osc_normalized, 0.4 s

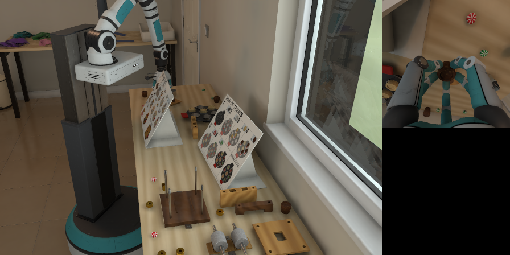R 172 390 941, 0 1 -100, -2 100 1, 35, tips 0 -25 146, 25 -8 146, 15 21 146, -15 21 146, -24 -8 146. Base. Camera 1236 -1414 1773, -39 80 -46, 90 43 0

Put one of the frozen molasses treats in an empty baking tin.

[0.419, 0.322, 0.211, 0.000, 0.000, 0.000, 0.74, 0.000, 0.000, 0.000, 0.000, 0.000, 0.000, 0.000, 0.000, 0.000, 0.000, 0.000, 0.000, 0.000, 0.000, 0.000, 0.000, 0.000, 0.000]
